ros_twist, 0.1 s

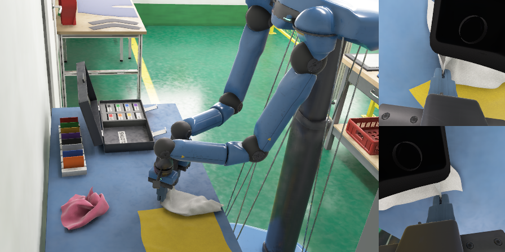R 450 65 43, 6 3 -100, 80 -59 3, 2. L 516 156 44, -1 -6 -100, -81 59 -2, 3. Base. Camera 792 1426 1102, -23 -83 -50, -97 23 8

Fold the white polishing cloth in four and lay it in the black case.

right_twist: {linear: {x: 0.015, y: -0.009, z: -0.062}, angular: {x: 0.02, y: 0.03, z: 0.00}}
right_gripper: {position: 0.000}
left_twist: {linear: {x: 0.012, y: -0.005, z: -0.066}, angular: {x: 0.02, y: 0.03, z: 0.00}}
left_gripper: {position: 0.001}
cmd_vel: {linear: {x: 0.000, y: 0.000}, angular: {z: 0.00}}
